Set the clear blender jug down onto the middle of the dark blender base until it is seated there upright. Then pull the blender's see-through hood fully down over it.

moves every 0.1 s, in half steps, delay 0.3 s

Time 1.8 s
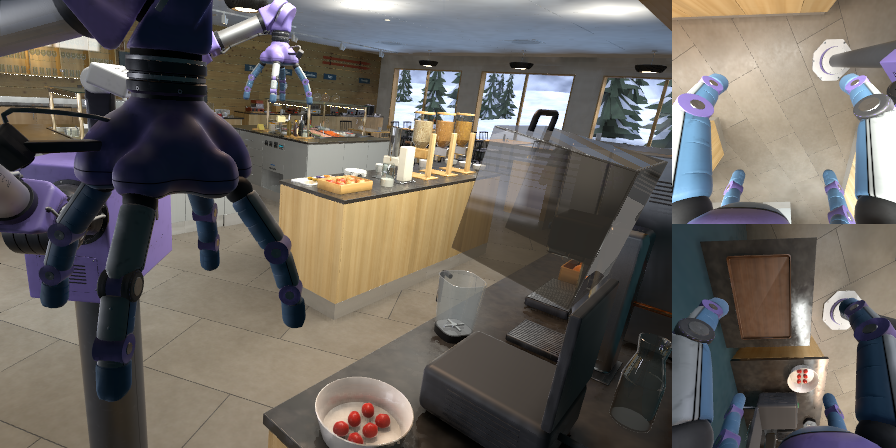C517 R467552341500600500501500600195t500390679i609500679m500609679r391500679 L448514648500600500498500400196t500610679i610500679m500390679r390500679

hold
Li503500499r497500499
Li513500495r487500495
Li523500489r477500489
Li529500483r471500483
Li523500484r477500484
Li513500490r487500490
Li506500495r494500495
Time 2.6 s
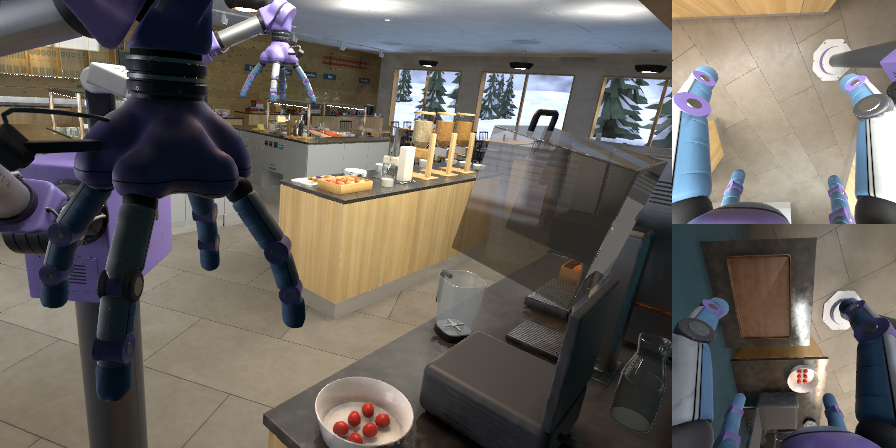C517 R467552341500600500501500600195t500390679i609500679m500609679r391500679 L448514648500600500498500400196t500610679i622500674m500390679r378500674

Li505500496r495500496
Lt500499500i503500497m500501500r497500497
L511510496494498499500t500497501i501500499m500505502r499500499
L528526491482494497500t500490503i496500503m500516505r504500503
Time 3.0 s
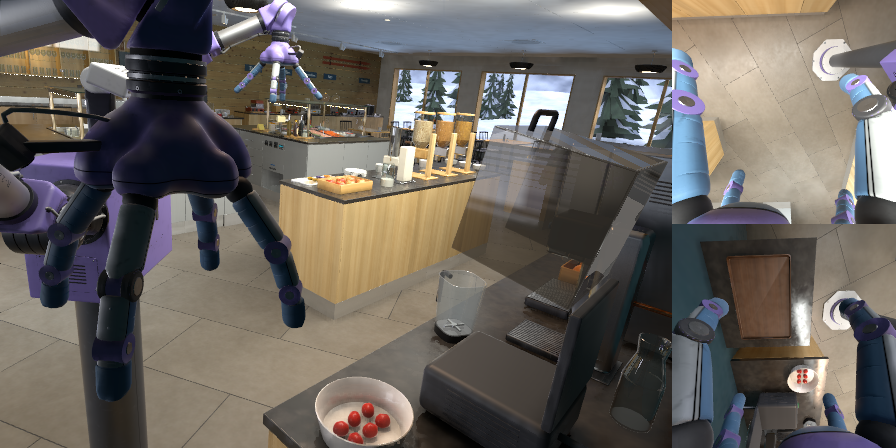C517 R467552341500600500501500600195t500390679i609500679m500609679r391500679 L448514648500600500498500400196t500610679i644500659m500390679r356500659

L545544487472490497500t500496501i499500501m500506502r501500501
L555554485466488498500t500491502i495500504m500514503r505500505
L560556482464488498500t500504498i502500498m500493497r498500498
L560556480462486496500t500497500i499500501m500503500r502500501
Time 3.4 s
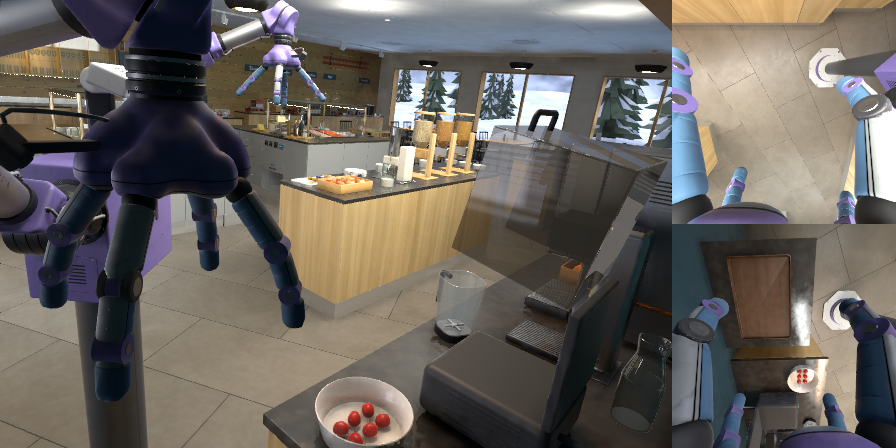C517 R466552341500600500501500600195t500390679i609500679m500609679r391500679 L451517646502600492501492400185t500603681i644500659m500399682r356500659

L560556480462486496500t500506498i504500497m500490497r496500497
L560554480462486496500m500494498
L563554478462486496500
L563554478462484496500
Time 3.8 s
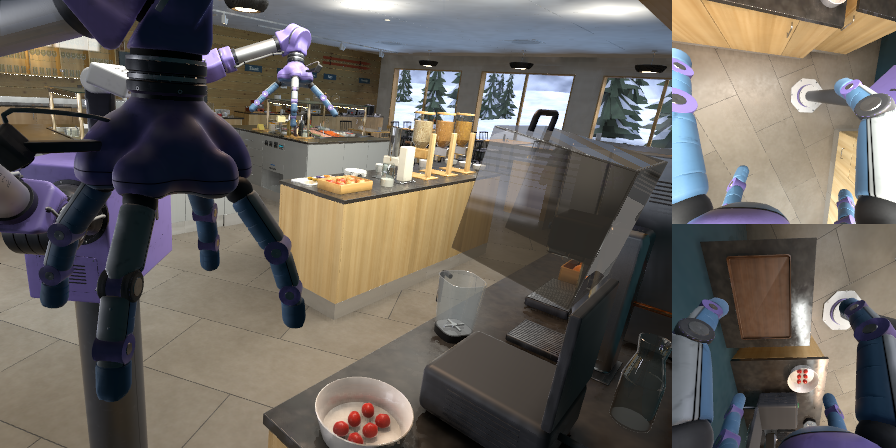C517 R467552341500600500501500600195t500390679i609500679m500609679r391500679 L463527642504595469509469405183t500603680i644500659m500400681r357500660

L560556480462484496500m500499499
L561556478464484496500
L561554478464484496500
L561554478464482496500
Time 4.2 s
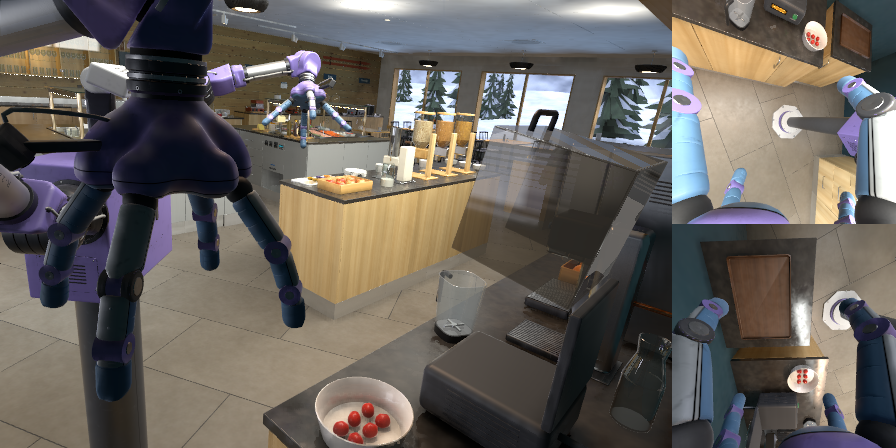C517 R467552341500600500501500600195t500390679i609500679m500609679r391500679 L477540636511581443519442421193t500606679i646500657m500394679r354500657

L561554478463482494500
L559554476463482494500
L555552475464482496500
L553552475464480496500
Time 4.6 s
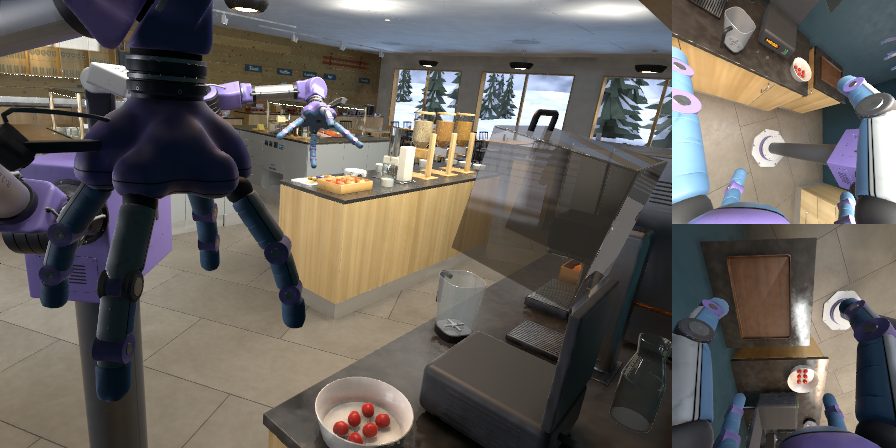C517 R467552341500600500501500600195t500390679i609500679m500609679r391500679 L489549632519566428525425438193t500607679i646500657m500394679r354500657

L551552474464480496500
L549550472464480496500
L548550470466480496500
L544550469466478496500
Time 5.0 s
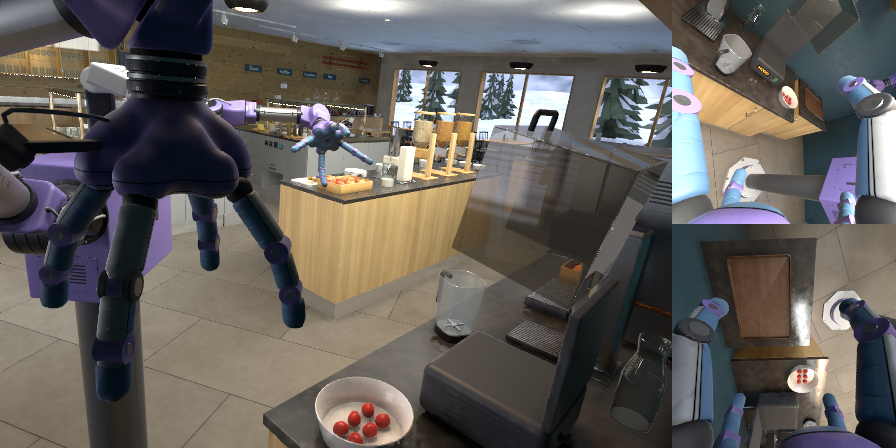C517 R467552341500600500501500600195t500390679i609500679m500609679r391500679 L501560626531545416529412464193t500607679i646500657m500394679r354500657

L542548471466476496500
L539548472466476498500
L537548472468476499500
L533550473469476501500
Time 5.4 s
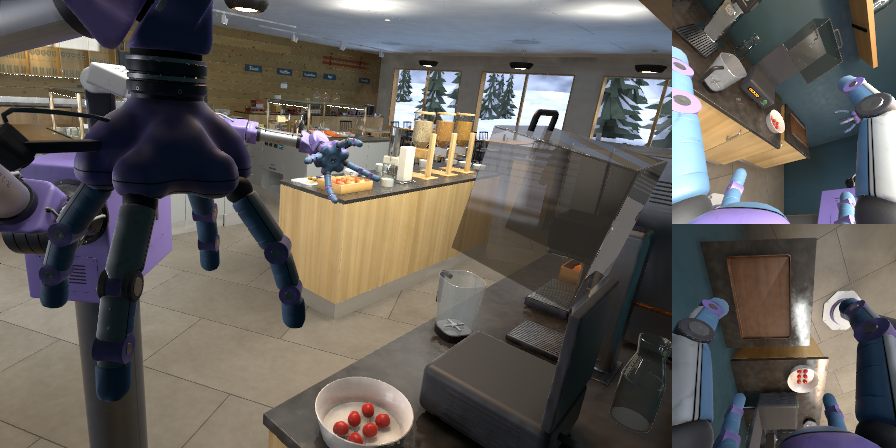C517 R467552341500600500501500600195t500390679i609500679m500609679r391500679 L513571619545519413530405495193t500607679i646500657m500394679r354500657

L531548475469474501500
L531546475469474503500
L529546475471474505500
L527546474471472505500
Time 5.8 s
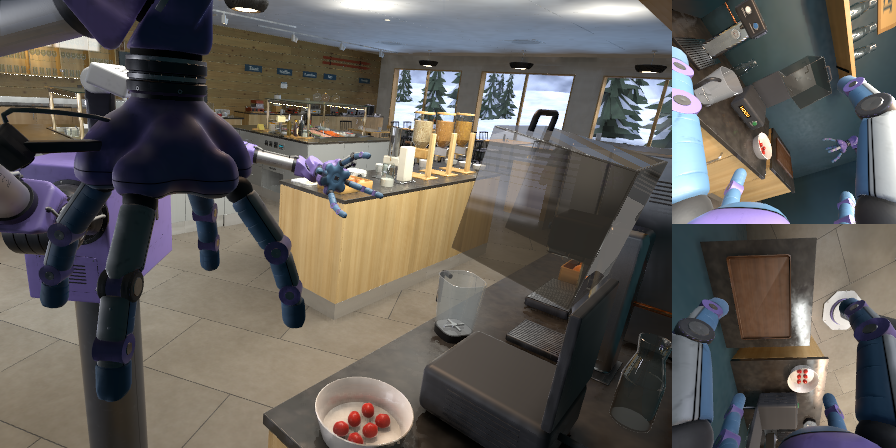C517 R467552341500600500501500600195t500390679i609500679m500609679r391500679 L520579615558501418529406519193t500607679i646500657m500394679r354500657

L525544474470472507500
L525542474472474509500
L525538472472474509500
L523536472472474509500
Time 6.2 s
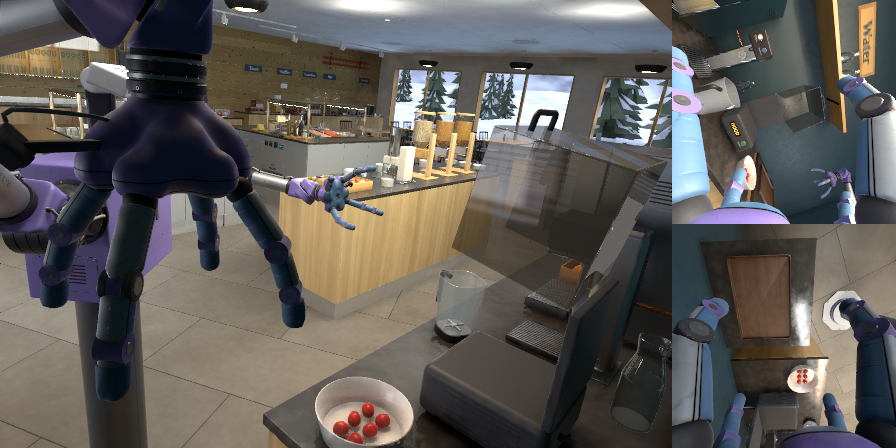C517 R467552341500600500501500600195t500390679i609500679m500609679r391500679 L526588610572486432526414545193t500607679i646500657m500394679r354500657

L524534470472474509500
L524532468472474511500
L526530468473474514500
L526528466473476514500
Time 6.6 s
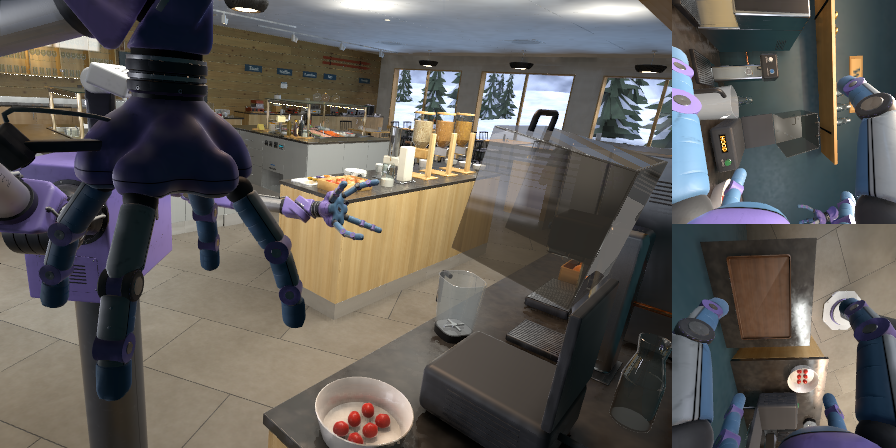C517 R467552341500600500501500600195t500390679i609500679m500609679r391500679 L532597605585478453520430569193t500607679i646500657m500394679r354500657

L528528466475476516500
L531530463475478518500
L531528459475480518500
L534528457476482520500
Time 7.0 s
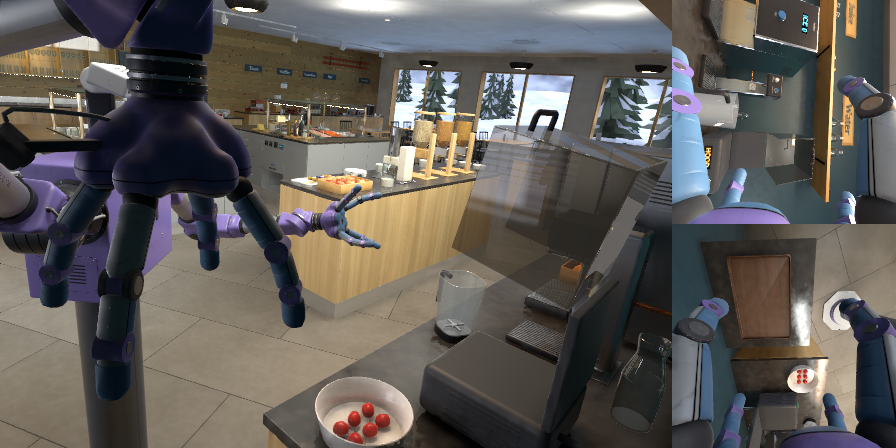C517 R467552341500600500501500600195t500390679i609500679m500609679r391500679 L538604599594479474512448584193t500607679i646500657m500394679r354500657

L538530454476484522500
L543532449476486524500
L549532441477488528500
L556534435476490530500
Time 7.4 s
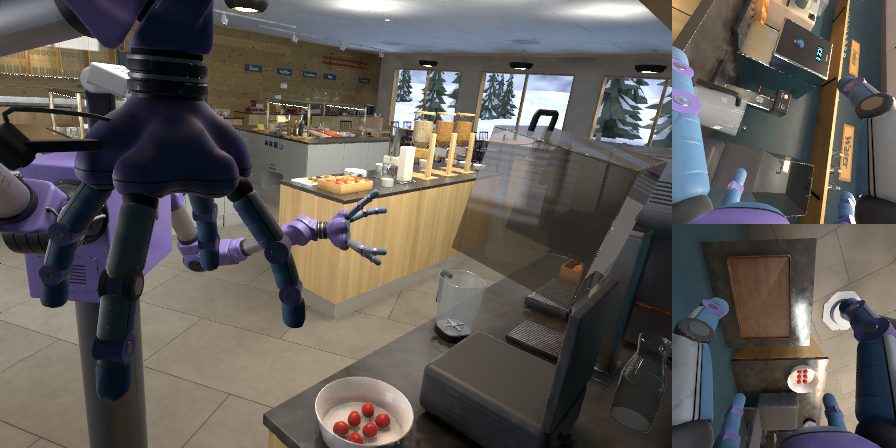C517 R467552341500600500501500600195t500390679i609500679m500609679r391500679 L545610591599489490505465594193t500607679i646500657m500394679r354500657

L561534427476492530500
L567536420478492531500
L569534419480492531500
L568532422485490528500
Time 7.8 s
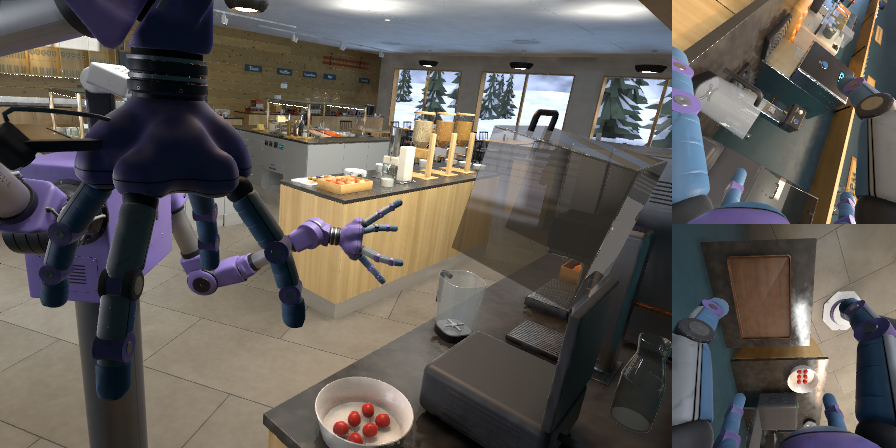C517 R467552341500600500501500600195t500390679i609500679m500609679r391500679 L557618579600508499503483599193t500607679i646500657m500394679r354500657

L566530434488488524500
L557526453491486517500
L546522471494488509500
L524512488499492504500
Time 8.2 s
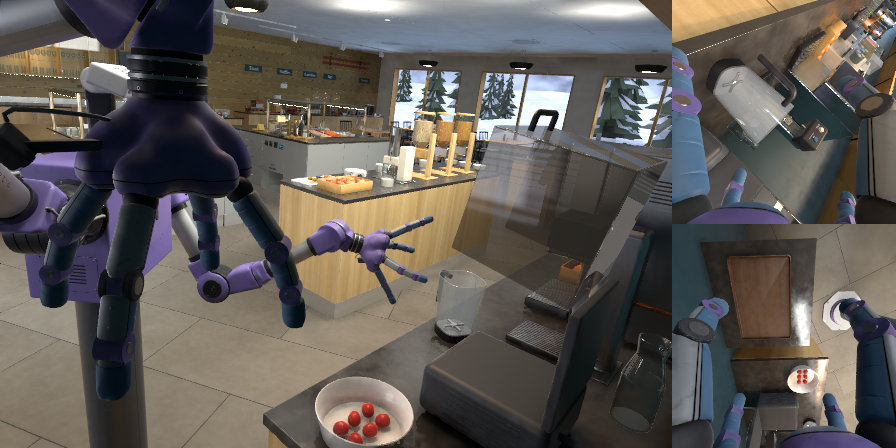C517 R467552341500600500501500600195t500390679i609500679m500609679r391500679 L569625564597526502499496600193t500607679i646500657m500394679r354500657

L508504499
hold
hold
hold
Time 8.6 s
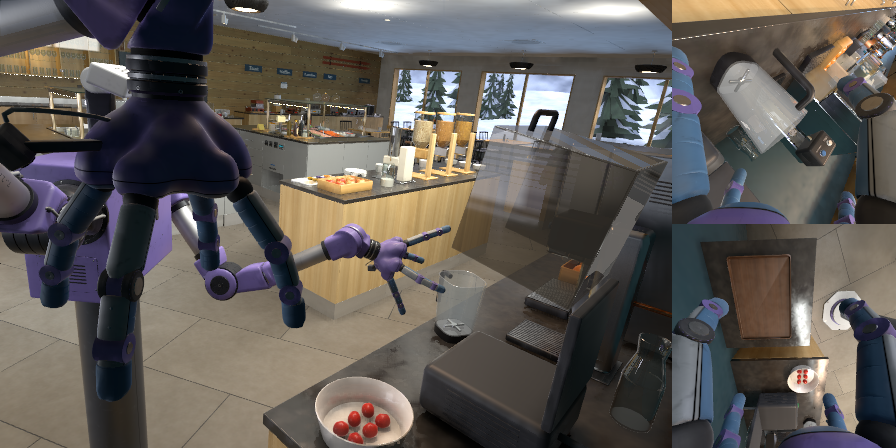C517 R467552341500600500501500600195t500390679i609500679m500609679r391500679 L579630557594534508491500600193t500607679i646500657m500394679r354500657

L502502500t500499500m500501500
L516512491500494500500t500488500m500512500
L532524481500488500500m500512500
L545532473500482500500t500490500m500511500
L551532474500480500500t500495500m500511500
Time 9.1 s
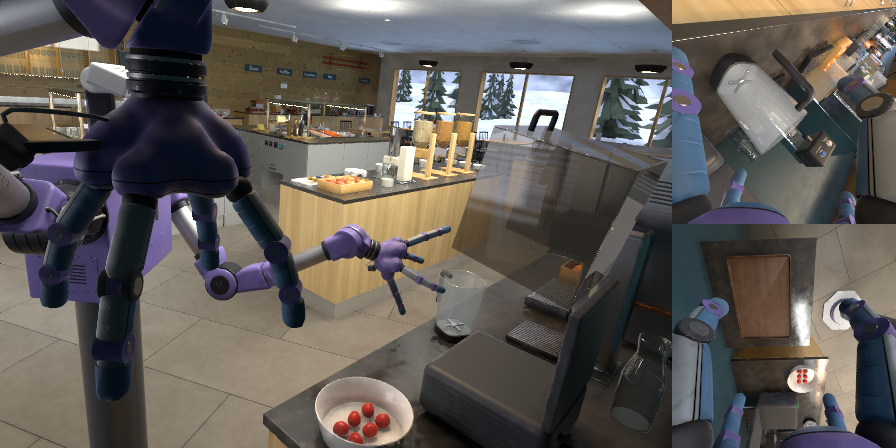C517 R466552341500600500501500600195t500390679i609500679m500609679r391500679 L580630557594534509490500600191t500606679i646500657m500395679r354500657

L551528476500482498500t500496500m500512500
L548522482500484498500t500495499m500512500
L541516489500488500500t500493499m500512500
L534510494500492500500t500492500m500512500
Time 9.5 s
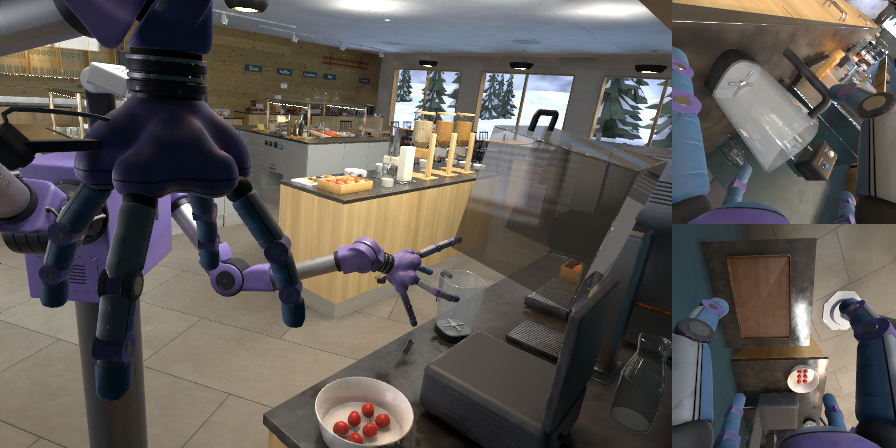C517 R467552341500600500501500600195t500390679i609500679m500609679r391500679 L589637553592534520478500598162t500592680i646500657m500411679r354500657

L525506496500494500500t500492500m500512500
L517502497t500492500m500512500
Lt500492500m500512500
L502500500t500491500m500512500
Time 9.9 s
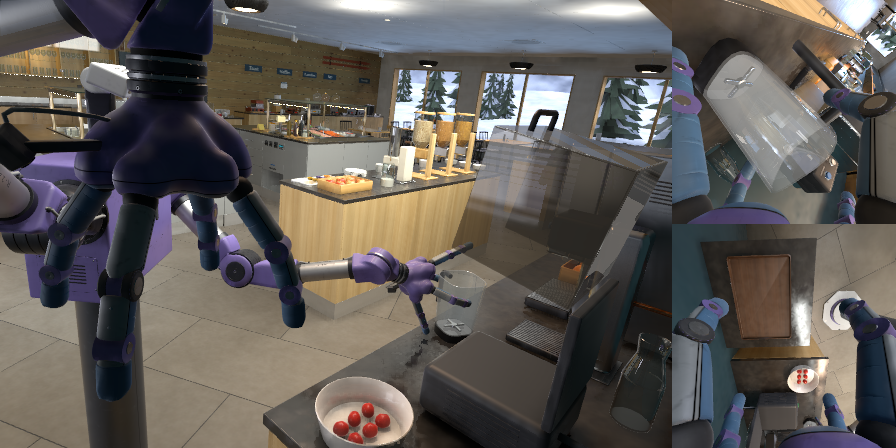C517 R467552341500600500501500600195t500390679i609500679m500609679r391500679 L597640551590534527471500596142t500585679i646500657m500424679r354500657

Lt500491500m500505500
Lt500489500m500499500
Lt500488500
Lt500498500m500501500
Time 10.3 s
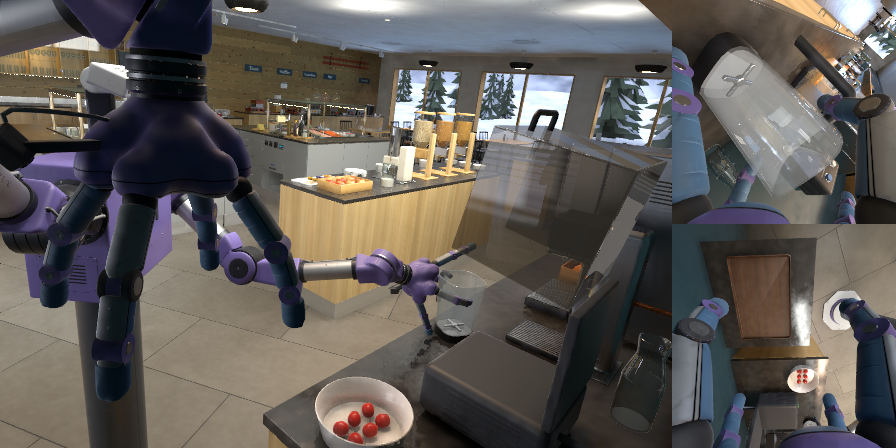C517 R466552341500600500501500600195t500390679i609500679m500609679r391500679 L599640551590534529470500595119t500575679i646500657m500436679r354500657

Lt500495499i498500502m500518497r503500503
Lt500487497i494500505m500531493r507500506
Lt500478495i491500508m500539489r507500506
Lt500477495i492500507m500536490r508500506
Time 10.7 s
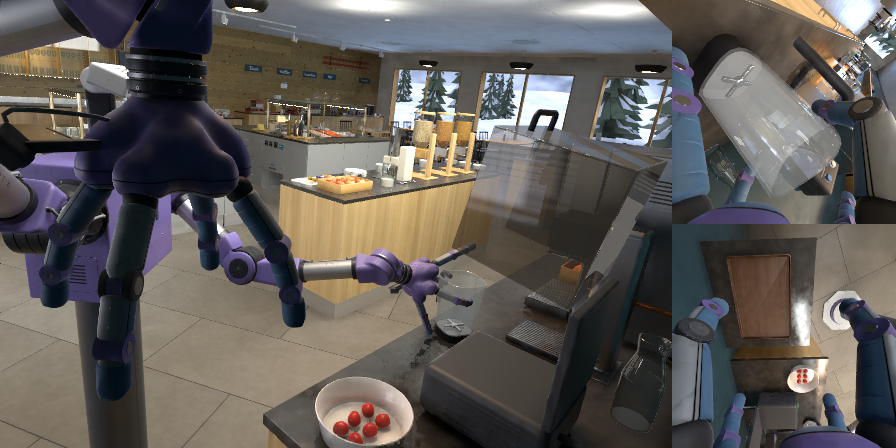C517 R467552341500600500501500600195t500390679i609500679m500609679r391500679 L599640551590534529470500595112t500566679i646500657m500434679r354500657

Lt500475494i492500506m500537489r508500506
L500496502i492500506r508500506
L500488502i494500504r508500505
L502476502i498500501r508500505
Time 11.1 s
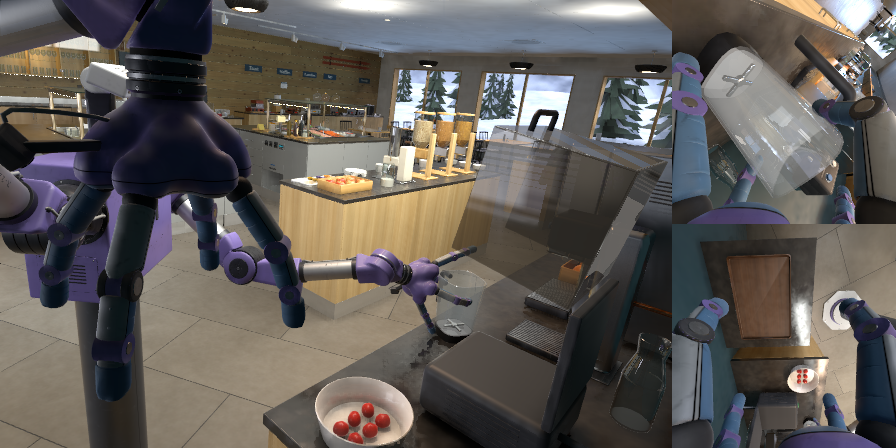C517 R467552341500600500501500600195t500390679i609500679m500609679r391500679 L599640551590534528470500595108t500566679i638500665m500438679r362500665

L502464500r508500505
L500458498m496537489r508500505
L498460498
L498472498
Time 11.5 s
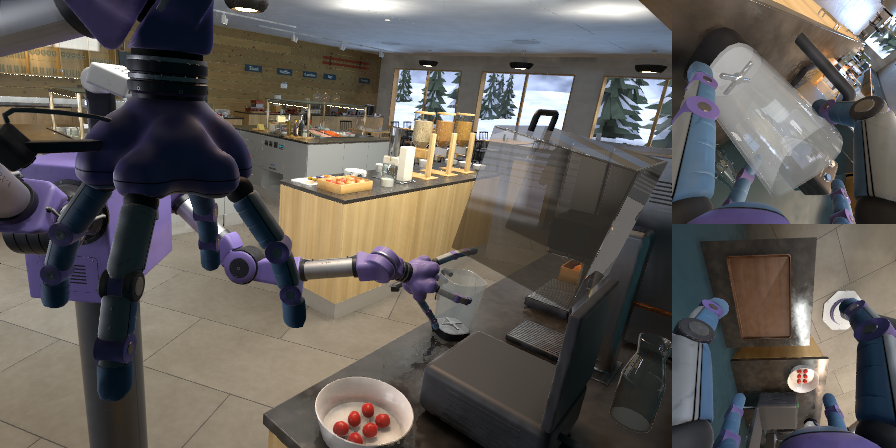C517 R467552341500600500501500600195t500390679i609500679m500609679r391500679 L599638551590534528470500595108t500566679i627500672m502438679r372500671

L500488500
hold
hold
L497474493500502498500
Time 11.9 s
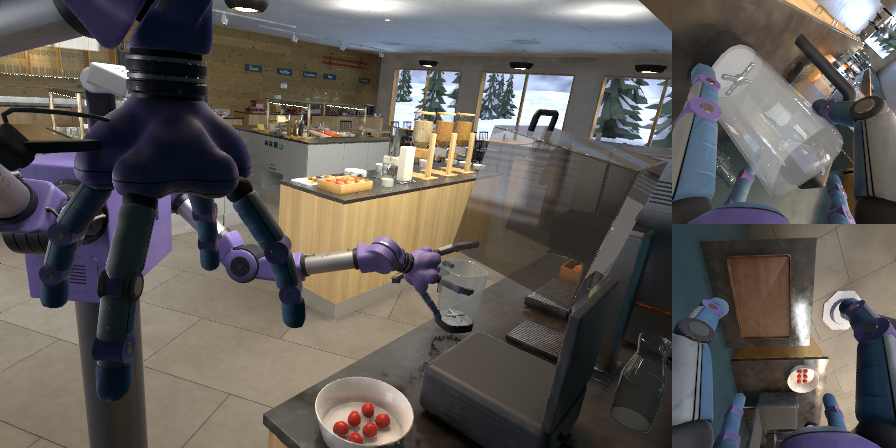C517 R467552341500600500501500600195t500390679i609500679m500609679r391500679 L599631551590534528470500595108t500566679i625500674m501438679r379500675

L493450483500508500500
L488434463500518500500
L482436450500528500500
L477438443500534498500
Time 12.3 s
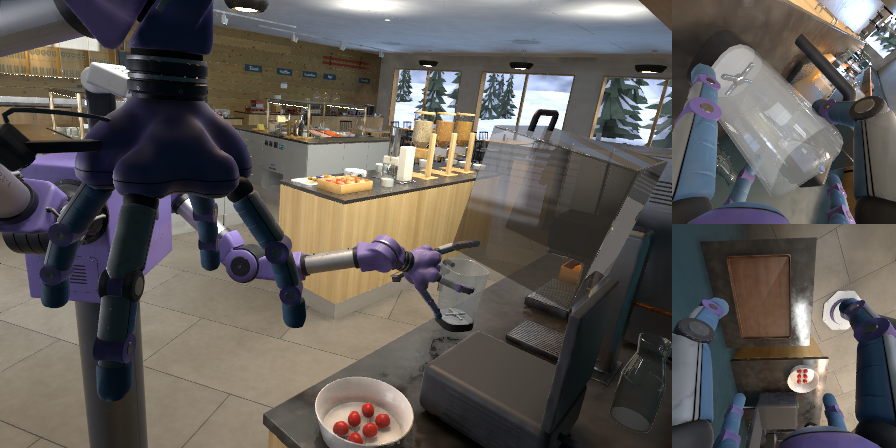C517 R467552341500600500501500600195t500390679i609500679m500609679r391500679 L599630551590534528470500595108t500566679i625500674m501438679r379500675

L474438441500538498500
L470440436500540500500
L471444434500540500500
L471450430500540500500
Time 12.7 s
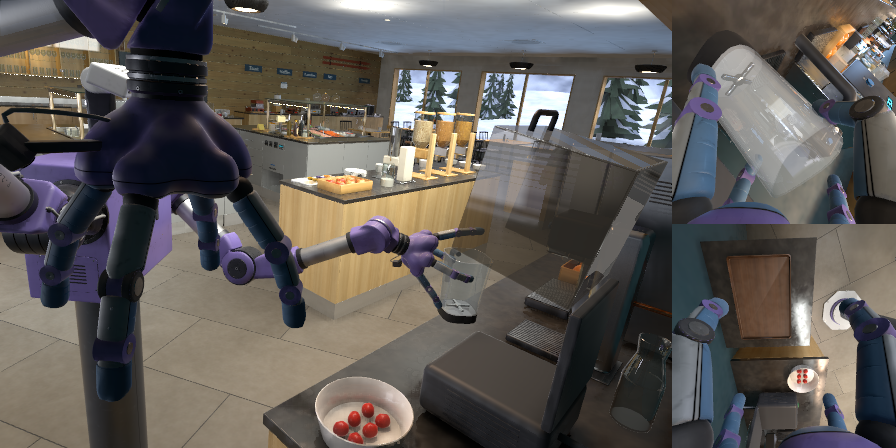C517 R467552341500600500501500600195t500390679i609500679m500609679r391500679 L595616539594534508491500600108t500566679i625500674m501438679r379500675

L474456425500540498500
L487464412500540498500i504500497m496537489
L501472401500538500500
L518480396498532500500
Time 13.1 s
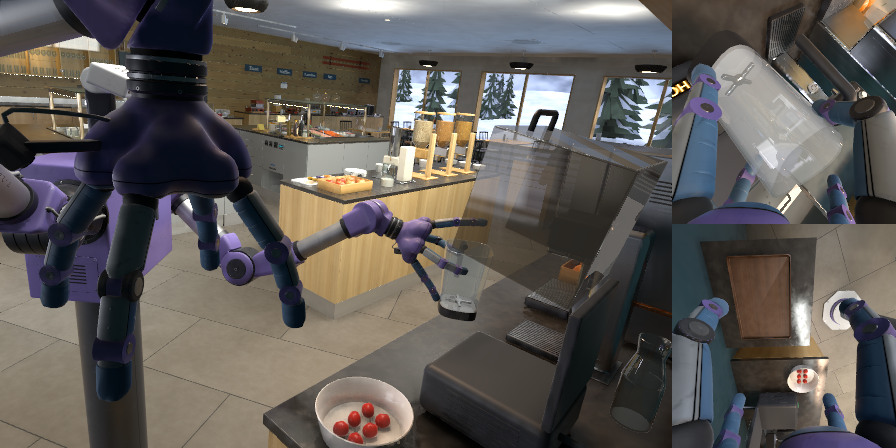C517 R467552341500600500501500600195t500390679i609500679m500609679r391500679 L589605524592534482519500598108t500566679i625500674m501438679r379500675

L530490396498526500500
L540498399500522500500
L543500402500518500500
L538500409498514500500
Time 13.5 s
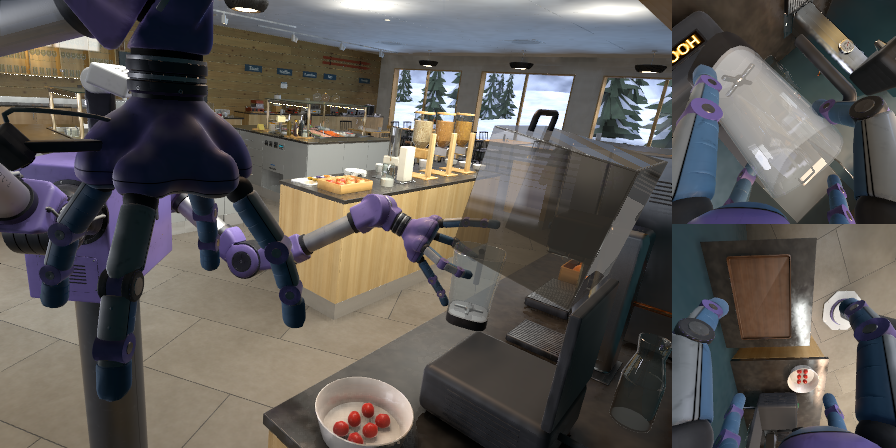C517 R467552341500600500501500600195t500390679i609500679m500609679r391500679 L591600502585534460543500590108t500566679i624500674m500438679r379500675

L531500416498510500500
L521502423498506500500
L512506421500506498500
L502514427500504498500
